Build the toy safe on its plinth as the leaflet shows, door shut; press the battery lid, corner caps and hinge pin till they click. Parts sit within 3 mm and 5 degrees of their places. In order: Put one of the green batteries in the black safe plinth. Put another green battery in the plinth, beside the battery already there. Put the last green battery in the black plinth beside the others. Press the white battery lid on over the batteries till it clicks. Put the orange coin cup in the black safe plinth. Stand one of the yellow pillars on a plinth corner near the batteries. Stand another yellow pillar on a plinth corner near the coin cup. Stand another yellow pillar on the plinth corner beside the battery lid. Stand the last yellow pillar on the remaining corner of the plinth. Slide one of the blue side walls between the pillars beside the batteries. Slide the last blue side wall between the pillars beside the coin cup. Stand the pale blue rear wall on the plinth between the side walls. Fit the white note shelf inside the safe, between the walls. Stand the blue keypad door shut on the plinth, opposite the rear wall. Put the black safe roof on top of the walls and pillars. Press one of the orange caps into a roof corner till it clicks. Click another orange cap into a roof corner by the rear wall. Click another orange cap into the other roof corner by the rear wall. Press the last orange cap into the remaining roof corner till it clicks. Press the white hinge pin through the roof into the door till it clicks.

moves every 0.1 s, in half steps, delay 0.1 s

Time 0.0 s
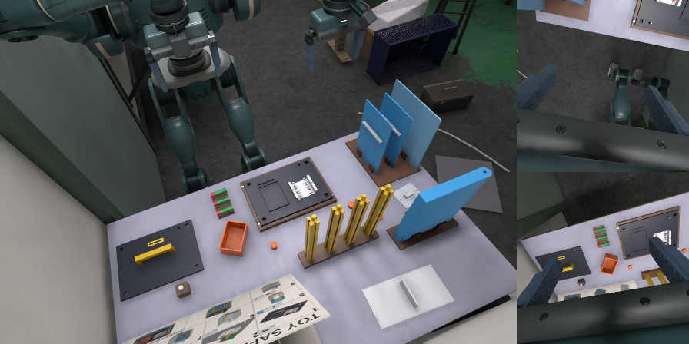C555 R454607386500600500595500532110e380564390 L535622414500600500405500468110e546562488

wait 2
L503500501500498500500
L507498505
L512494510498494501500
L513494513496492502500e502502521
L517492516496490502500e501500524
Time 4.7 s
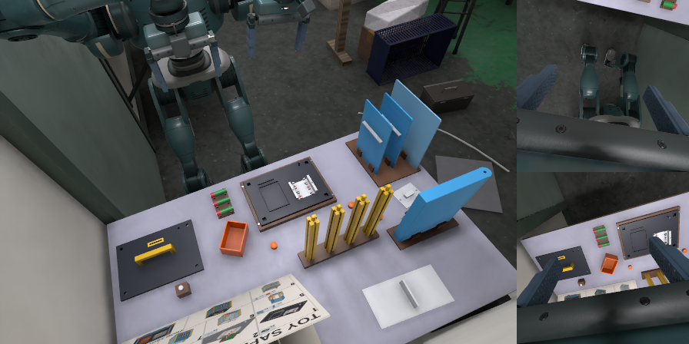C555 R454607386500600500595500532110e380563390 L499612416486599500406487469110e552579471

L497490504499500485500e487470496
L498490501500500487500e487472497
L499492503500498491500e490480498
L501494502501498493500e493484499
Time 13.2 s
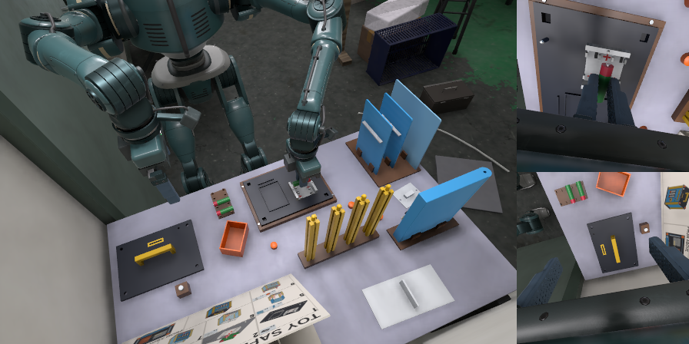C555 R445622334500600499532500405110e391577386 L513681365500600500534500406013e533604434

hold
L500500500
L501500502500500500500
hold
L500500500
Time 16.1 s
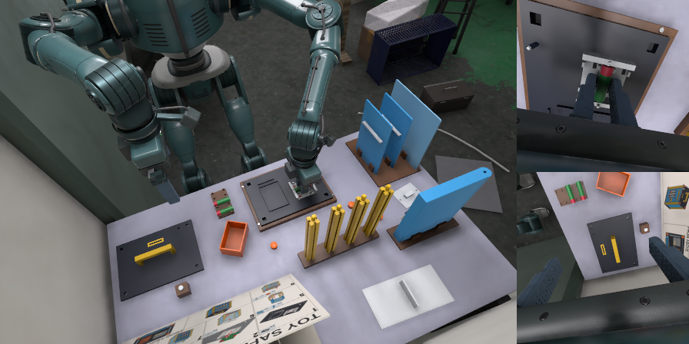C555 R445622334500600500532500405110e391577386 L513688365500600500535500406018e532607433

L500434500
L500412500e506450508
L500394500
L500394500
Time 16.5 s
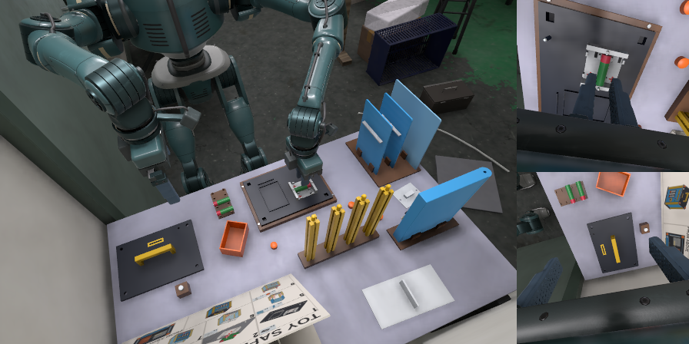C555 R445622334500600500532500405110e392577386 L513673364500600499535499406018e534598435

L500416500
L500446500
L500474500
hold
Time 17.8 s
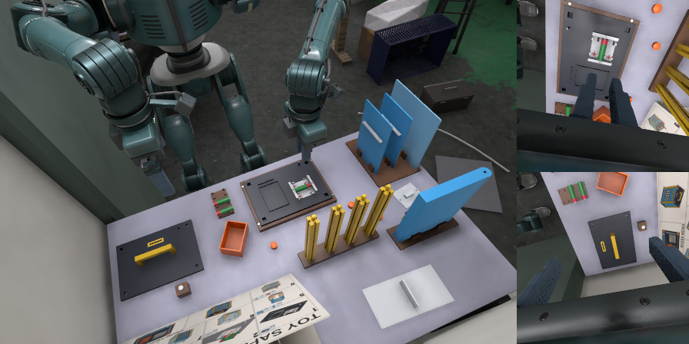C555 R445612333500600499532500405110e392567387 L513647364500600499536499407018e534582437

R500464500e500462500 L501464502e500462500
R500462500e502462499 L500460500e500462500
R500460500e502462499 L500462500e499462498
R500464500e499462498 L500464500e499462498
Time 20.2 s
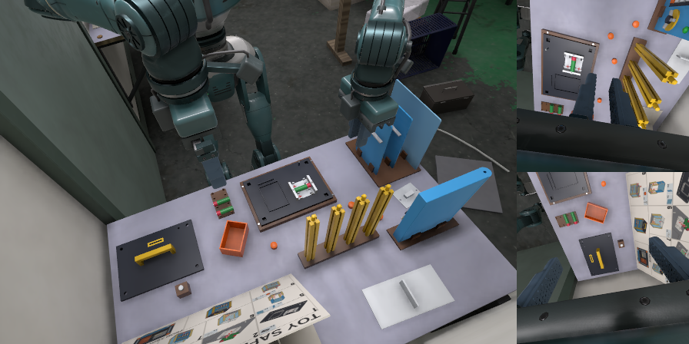C555 R477595321500600500534500406110e426549371 L545629353500600499538500407018e567564425

B530532504
B526528504
B521523503
B516517503
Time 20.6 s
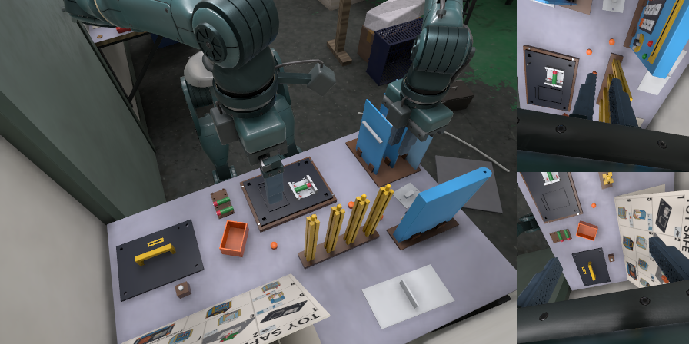C555 R496595314499600500535500406110e442549365 L563629347500600500539500408018e582564420

B511511502
hold
hold
hold
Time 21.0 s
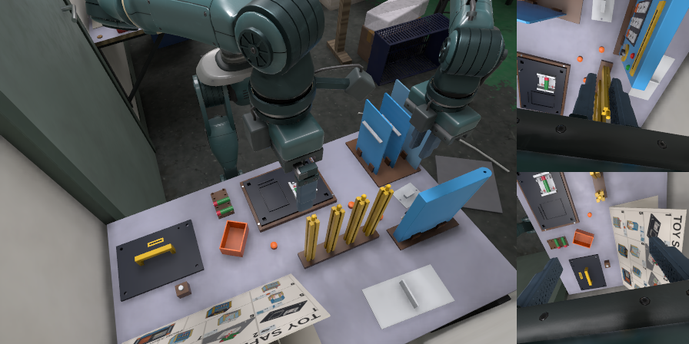C555 R501595312499600500536500407110e446549363 L569629346500600500539500408018e586564419

hold
hold
hold
hold
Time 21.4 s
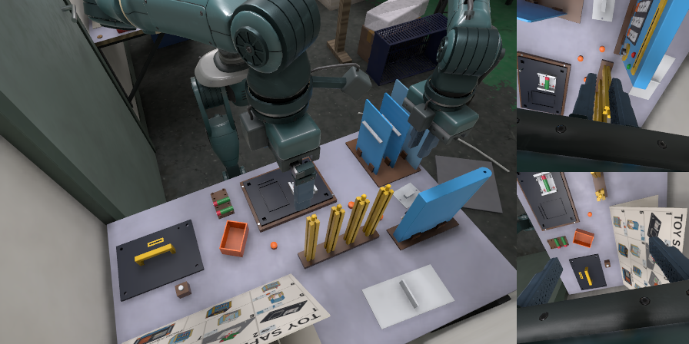C555 R501595312500600500536500407110e446549363 L568629346500600500539500408018e586564419

hold
R494512505500500500460
R487528513500500500460
R472552523500500500460
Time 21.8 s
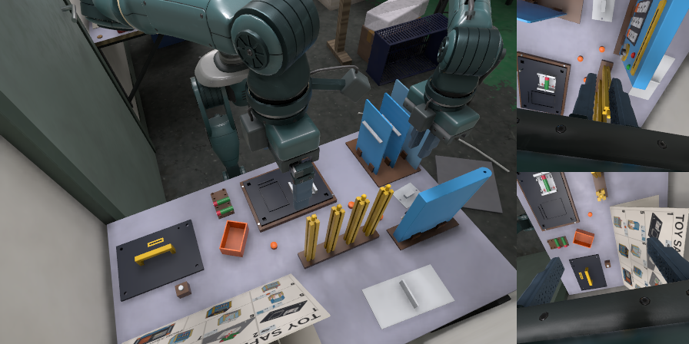C555 R500597314500600499536500407097e442549362 L568629346500600499539499408018e586564419

R461570533500500500460
R454582541500500500460
R453586544500500500460
R453588544502500499460
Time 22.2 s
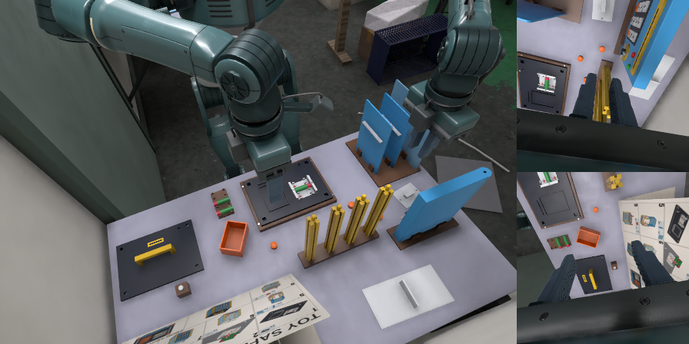C555 R491614321500600499536499407061e426551359 L568629346500600499539500408018e586564419

R453588544502500499461e442518496
R452588542
R452586542
R453588544
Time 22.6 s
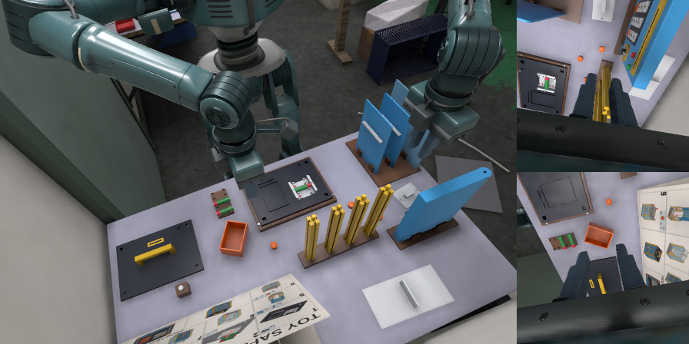C555 R481632331500600499536499407025e414555358 L568629346500600499539500408018e586564419

R453588544
R452588542
R452588542
R452588542e464546500
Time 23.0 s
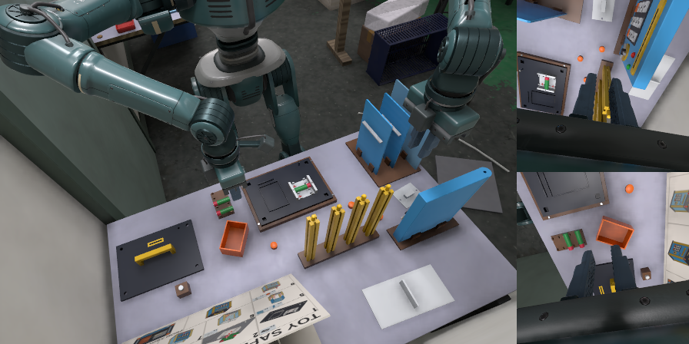C555 R470651340500600500536500407022e406562358 L568629346500600499539499408018e586564419

R452588542e461562502
R454590541e460568505
R459590539e473564505
R468590530500498500500e480566505 Le500498500
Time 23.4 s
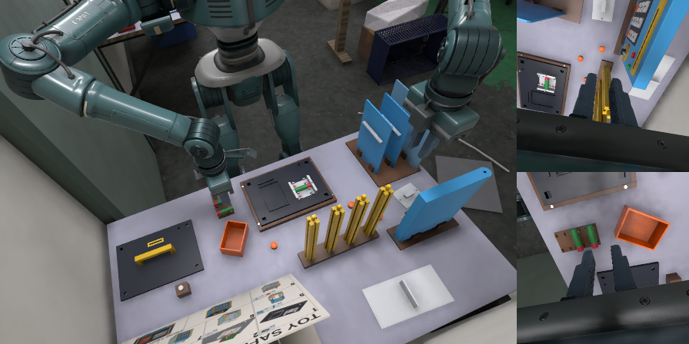C555 R461670349500600500536500407022e398575359 L568629346500600499539499408018e586564419

R477590521e493562504
R487572509
R496546504
R500520500
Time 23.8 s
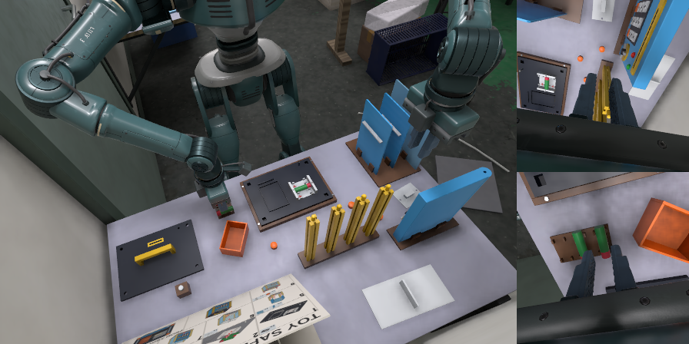C555 R458685352500600500537500407022e398585359 L568629346500600500539500408018e586564419

hold
hold
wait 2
R500514500500502500500
R500528500
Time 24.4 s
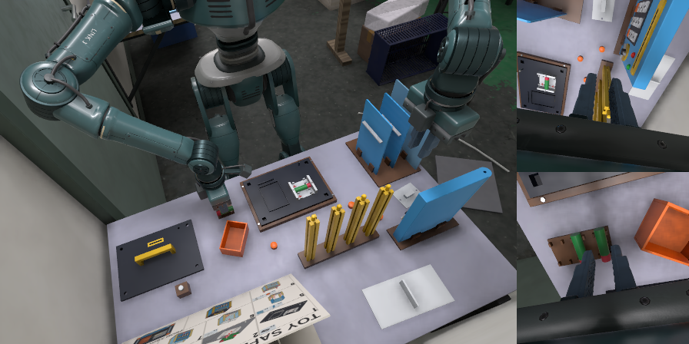C555 R458686352500600500537500407022e398586359 L568629346500600499539499408018e586564419

R498536501
R500532500
R500520500
hold
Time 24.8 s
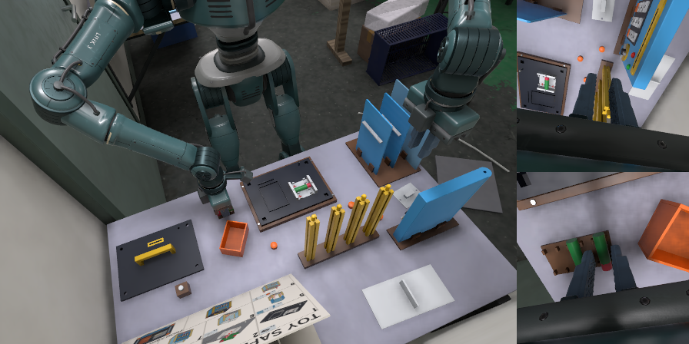C555 R458693352500600500536500407022e400589359 L568629346500600499539499408018e586564419

hold
R500500500500502500488
hold
R500500500500500500500
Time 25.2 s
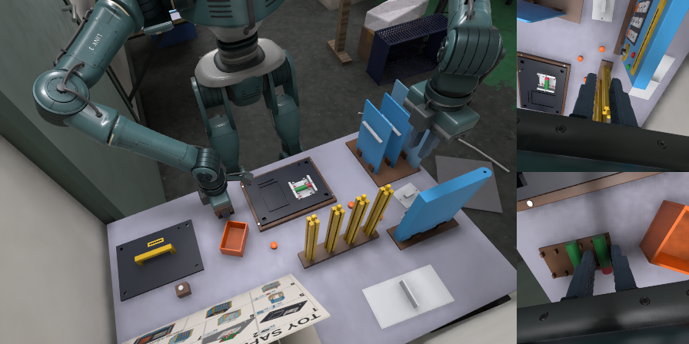C555 R458693352500600500536500407015e400590359 L568629346500600499539499408018e586564419

hold
hold
R500500500500500500496
R500500500500500500504
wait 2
R500484500
R500466500
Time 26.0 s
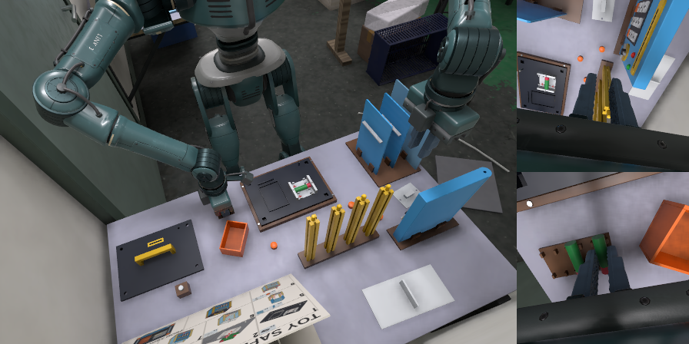C555 R458692352500600500536500407013e400589359 L568629346500600500539500408018e586564419

R507456501501500502500
R517458503504500503500
R544470507508500503500
R571484511513500504500
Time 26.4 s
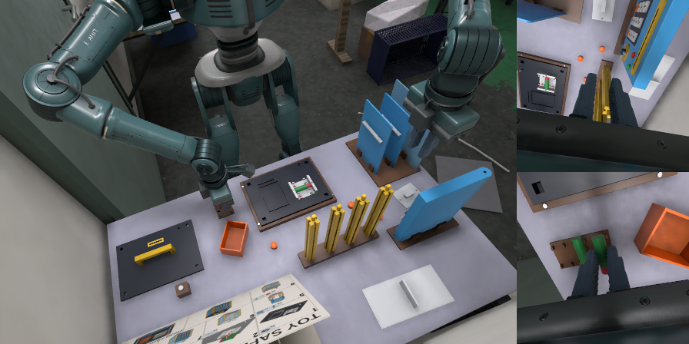C555 R462684352499600503536503407013e401585358 L568629346500600499539499408018e586564419

R595492515519500506500e599510479
R609492516520500508500
R616492517521500510500
R617492519522500509500
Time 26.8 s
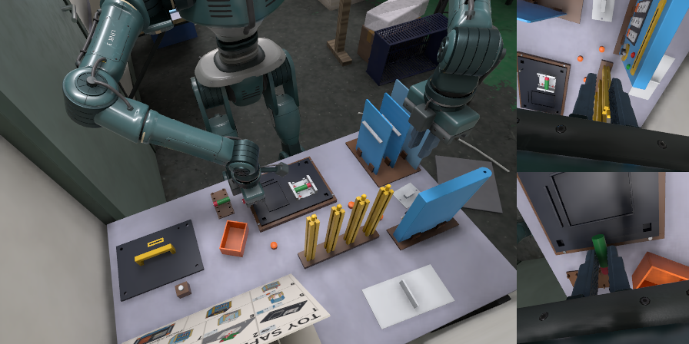C555 R484682355493598516535518408013e424589355 L568629346500600499539499408018e586564419

R616490517522500507500
R612490517521498505500
R603494517519500506500
R588498514516500505500
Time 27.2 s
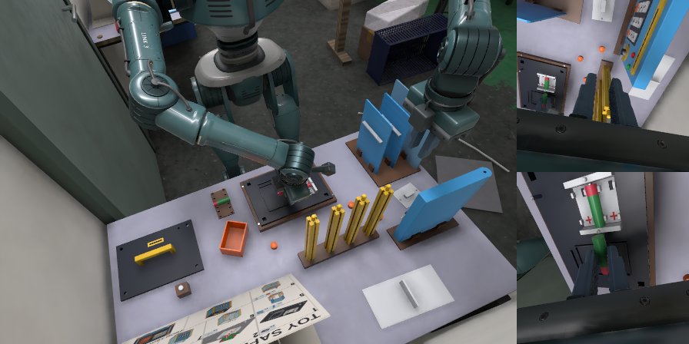C555 R507680359487594532534534412013e449596360 L568629346500600499539499408018e586564419

R557508507509500504500
R526516503503500501500
R506514499
hold
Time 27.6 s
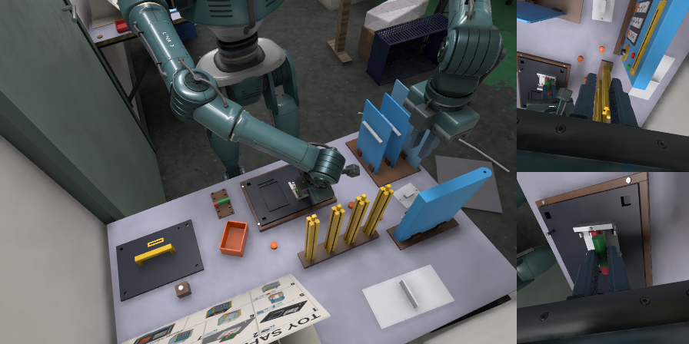C555 R515682361486592536533539414013e459600366 L568629346500600499539499408018e586564419

R500502500500500500500
R500500500
hold
hold
R500502500
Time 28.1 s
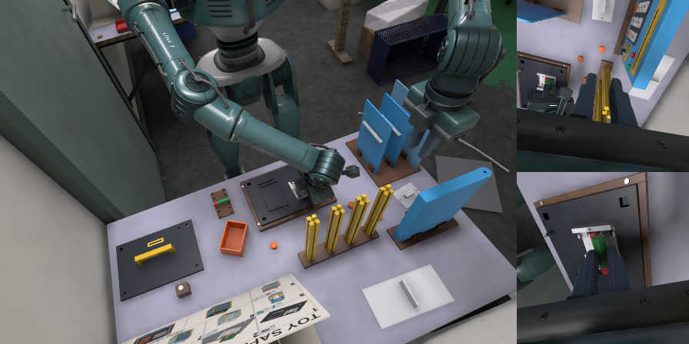C555 R515682360486592536533539414013e459600366 L568629346500600499539499408018e586564419

R500506500499500498500
R500512500
R499518498
R500522500
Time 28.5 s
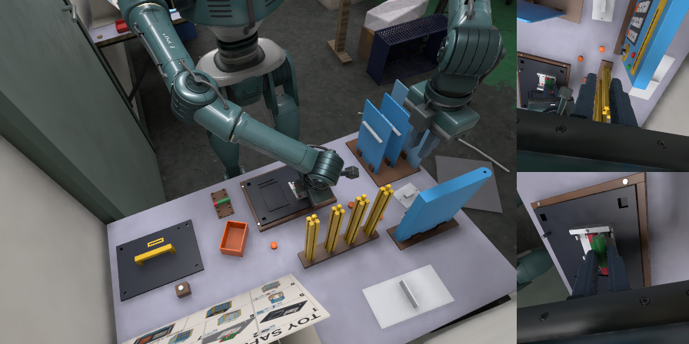C555 R515685360486592536534538414013e460602367 L568629346500600499539499408018e586564419

R500520500
R500512500
hold
hold
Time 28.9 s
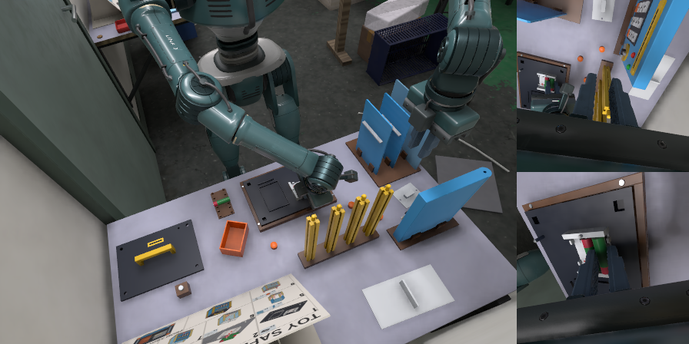C555 R515687360486592536534538414013e461604368 L568629346500600499539499408018e586564419

hold
hold
R500500500500500500510
R500500500500500500505
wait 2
R501494497
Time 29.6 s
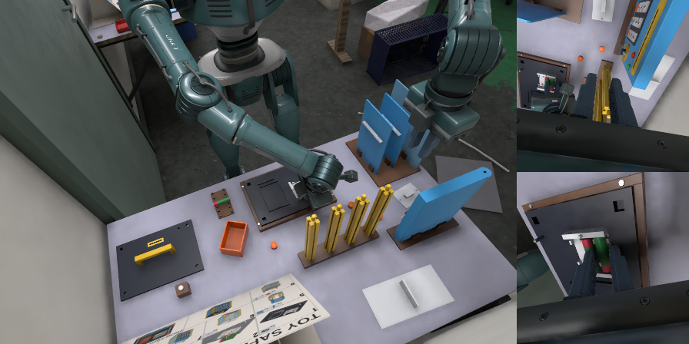C555 R515687360486592536534538414018e461604368 L568629346500600499539499408018e586564419

R503480492
R504468489500500500504
R500462491
R481470494497500499500
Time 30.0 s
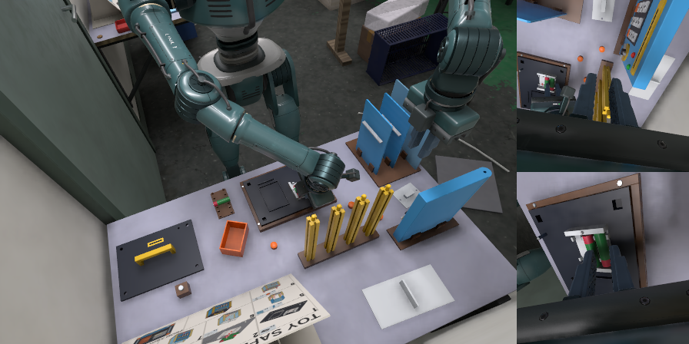C555 R515683359486592535534538414022e460600366 L568629346500600499539499408018e586564419

R453484497492502497500
R426498500487500496500
R407504502484500495500
R398506502483500493500e389460467
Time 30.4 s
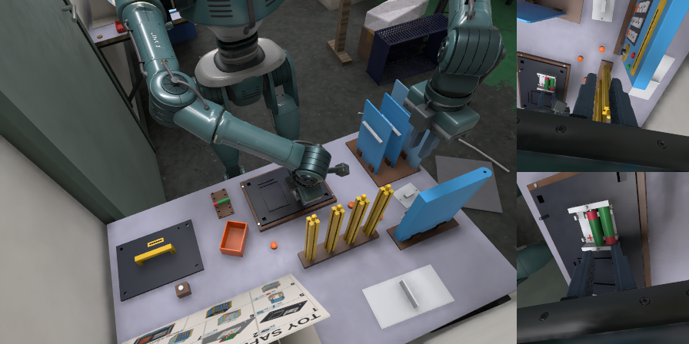C555 R504680358489595529535531411022e442594358 L568629346500600499539500408018e586564419

R395506502483500493500e394460477
R394506502484500495500e393470489
R394506504484500495500e394474498
R394506502483500493500
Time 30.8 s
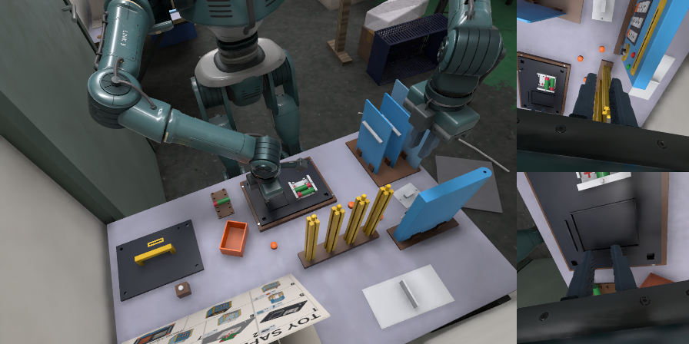C555 R482681359494598516535517408022e419587355 L568629346500600499539500408018e586564419

R395504502481500494500
R403504502484500495500
R419506503487500496500e413500526
R440512501492500497500e432514525
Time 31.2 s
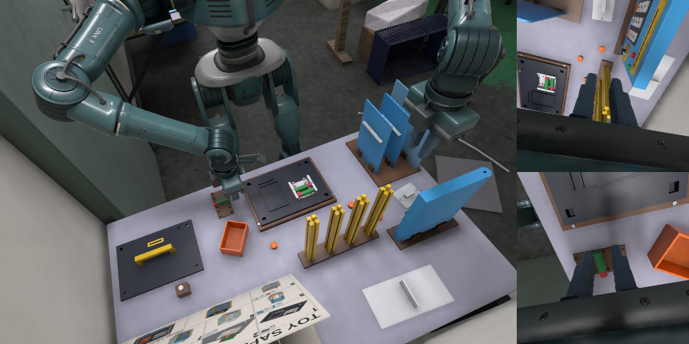C555 R461682359499600504536504407022e398584359 L568629346500600499539500408018e586564419

R467520501496500500500e465518515
R487518500
hold
hold
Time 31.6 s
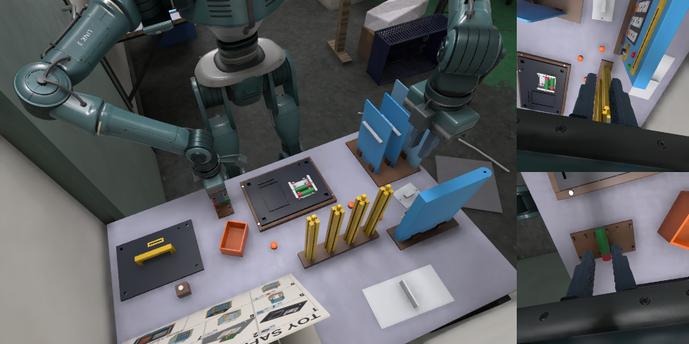C555 R455685360500600501536501407022e394587361 L568629346500600499539499408018e586564419

hold
hold
hold
R502514499497500499500
R501530497
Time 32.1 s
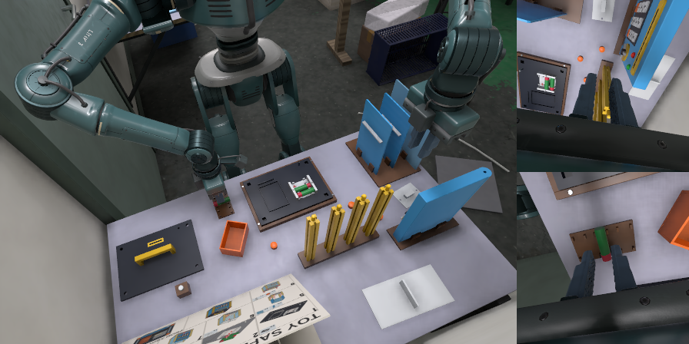C555 R455686359500600500536500407022e394587361 L568629346500600499539499408018e586564419

R500538500497500499500
R500534500
R498520501
hold
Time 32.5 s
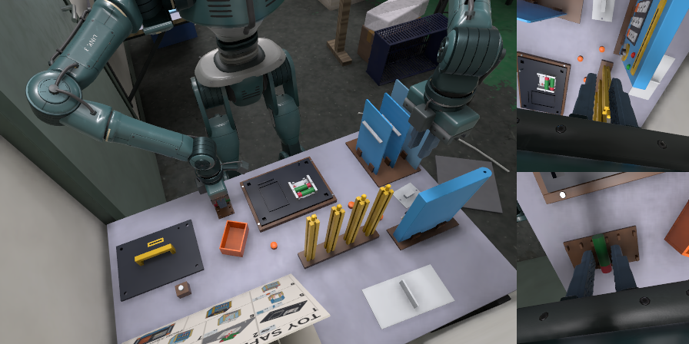C555 R455693359500600499536499407022e396591361 L568629346500600499539499408018e586564419

hold
R500500500500500500488
hold
hold
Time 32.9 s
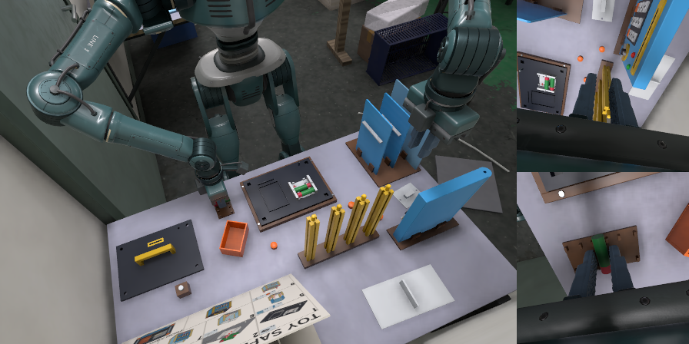C555 R455693359500600499536499407013e396591361 L568629346500600499539499408018e586564419

R500500500500500500495
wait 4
R500484500
R503466501
R507456501
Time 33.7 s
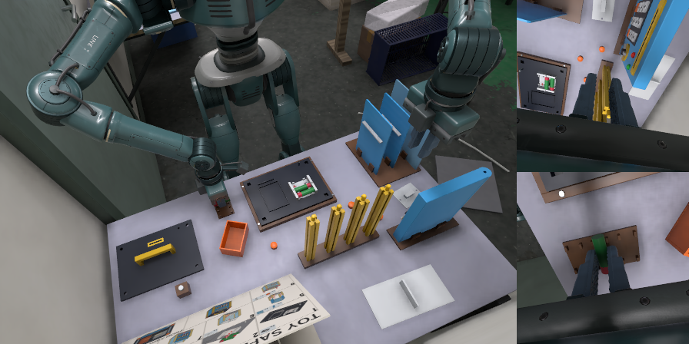C555 R455691359500600499536499407013e394589361 L568629346500600500539500408018e586564419

R519456502497500499500
R545470509492500497500
R573484512487500496500e553504480
R598492516483500493500e579510475
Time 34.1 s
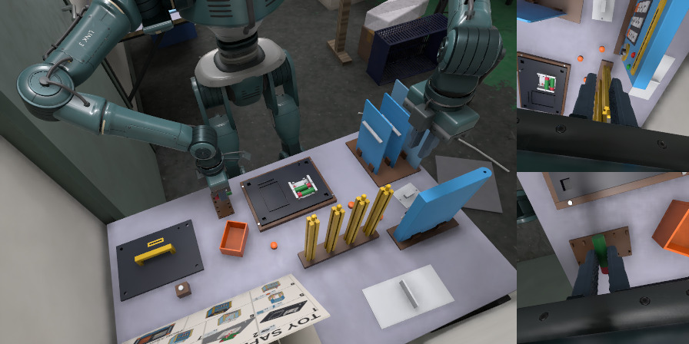C555 R461683360502600495536495407013e399588359 L568629346500600499539499408018e586564419

R612492517479500490500
R617492519478500491500
R618490521478500491500
R618490521478500491500
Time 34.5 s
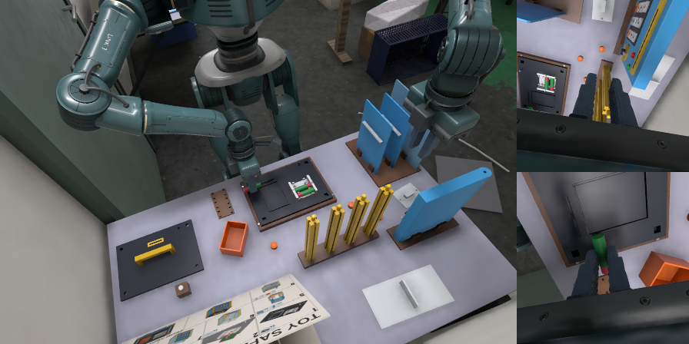C555 R485682364507598480535479409013e420593356 L568629346500600499539499408018e586564419

R615490518478500491500
R599492515483500493500e594516513
R579496514486500494500e577510515
R549508509491498496500
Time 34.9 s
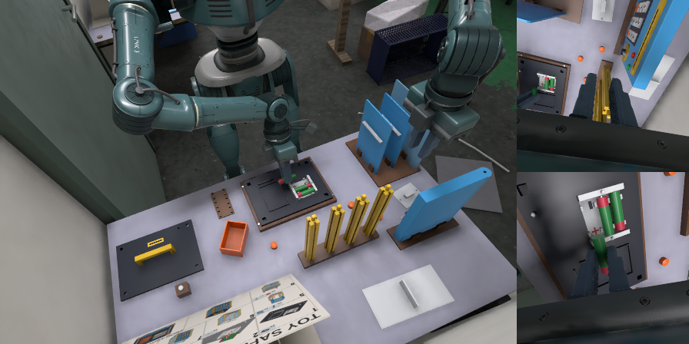C555 R507680368512594467534465413013e440597358 L568629346500600500539500408018e586564419

R523518506495498498500
R507514501
hold
hold
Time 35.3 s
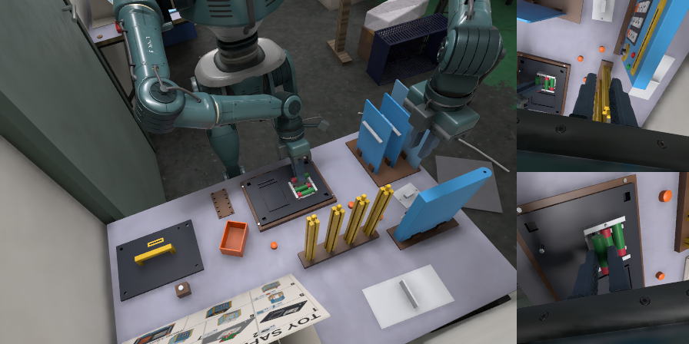C555 R512682369514592463534461414013e444599359 L568629346500600499539499408018e586564419

hold
hold
R497504499
R497508499498500501500
R498510501
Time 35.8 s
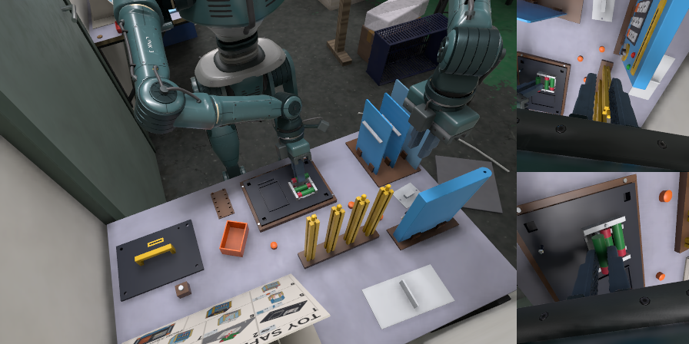C555 R512683369514592463534461415013e443599360 L568629346500600499539499408018e586564419

R501510502
R500512500
R500516500
R500516500
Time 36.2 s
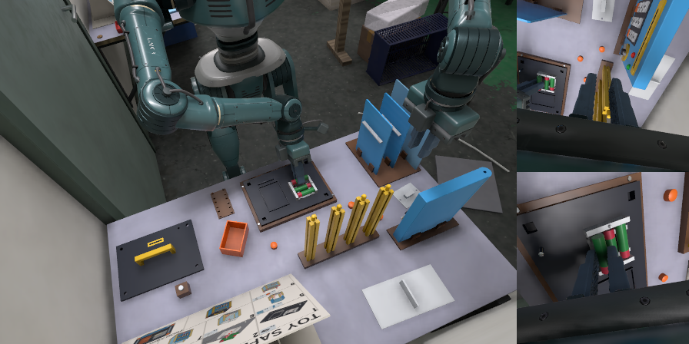C555 R512686369513592463534460415013e444601360 L568629346500600499539499408018e586564419

R500516500
hold
hold
R499500498
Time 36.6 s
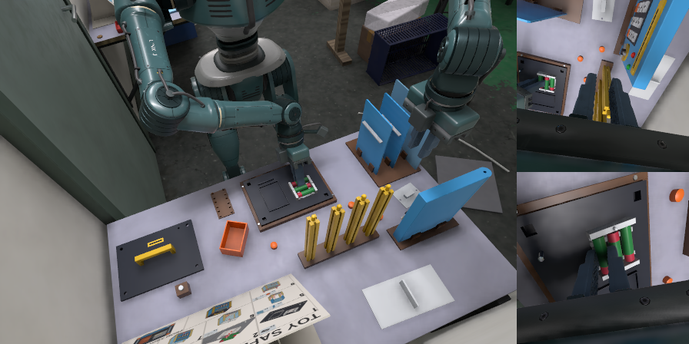C555 R512688369514592463534460415013e444602361 L568629346500600499539499408018e586564419

hold
hold
hold
R500500500500500500510
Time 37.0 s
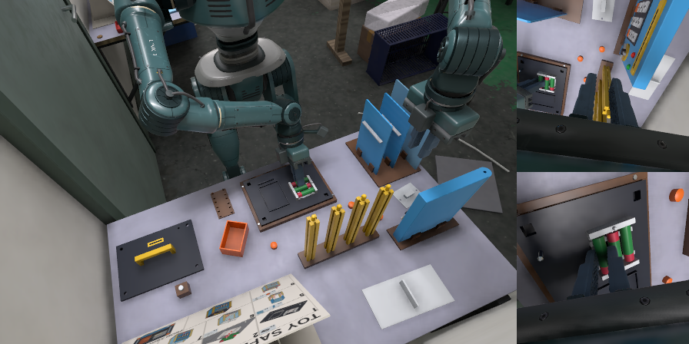C555 R512688369514592463534460415013e444602361 L568629346500600499539499408018e586564419

R500500500500500500505
hold
hold
L500500500500500500510
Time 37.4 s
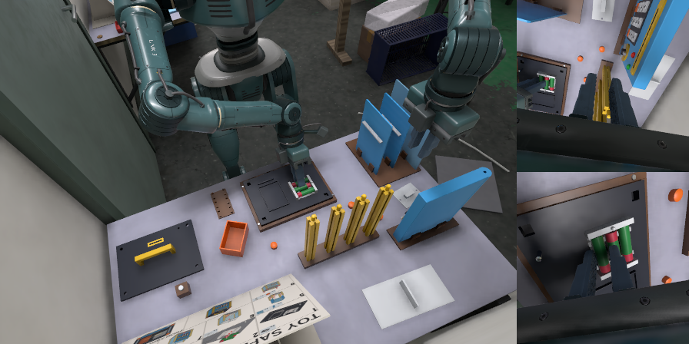C555 R512688369514592463534460415017e444602361 L568629346500600499539499408018e586564419

R498492505 L504508504
R496476511 L511522508500498500500
R493462508500506500500 L526546516500496500500
R488456499503512501500 L537566524500494500500
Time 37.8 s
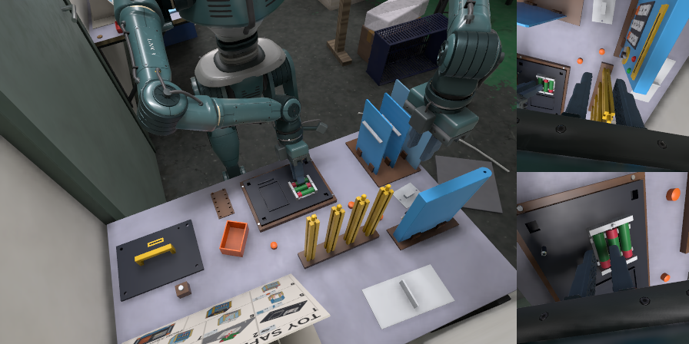C555 R511683370513592463533460414018e443600360 L571633348500600499540499408028e588566420

R475460481505530502500 L545584531500492500500
R457466464510552502500 L546590533500492500500
R446472456513568500500 L544596529502494499500e515536517
R442472453513572500500 L538598526502494499500
